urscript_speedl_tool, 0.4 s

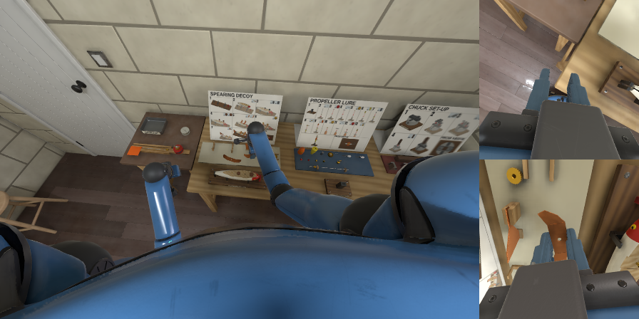R 71 788 470, 0 100 1, 18 1 -98, 23. L -313 706 318, -10 91 41, 97 0 25, 28. Camera 863, 0 87 49, 100 0 0

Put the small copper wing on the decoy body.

speedl(in_tool([-0.179, 0.113, -0.078, -0.01, 0.01, -1.74]), a=5) # right
rq_move(255) # right
speedl(in_tool([0.000, 0.000, 0.000, 0.00, 0.00, 0.00]), a=5) # left
rq_move(179) # left
